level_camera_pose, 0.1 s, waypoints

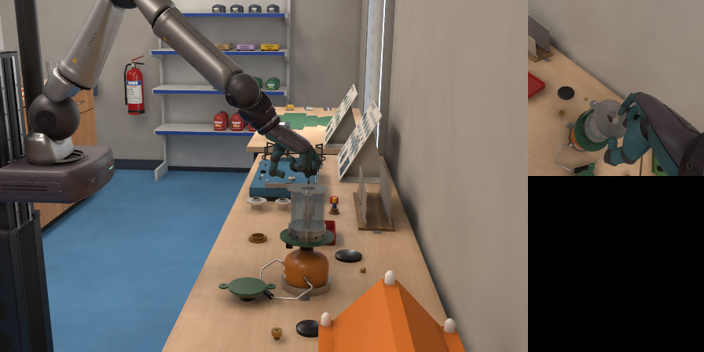R 71 365 1300, 2 100 4, 100 -2 -6, 28, tips 16 17 107, 16 77 108, 6 44 74, -10 41 65, -21 39 59. Base. Camera 632, 0 27 96, 100 0 0
R518591575502600504600498494028t500500500i500500500m500500500r500500500l500500500 B500500500

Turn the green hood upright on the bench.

R518586575502600504600498495028m500500499r500499501
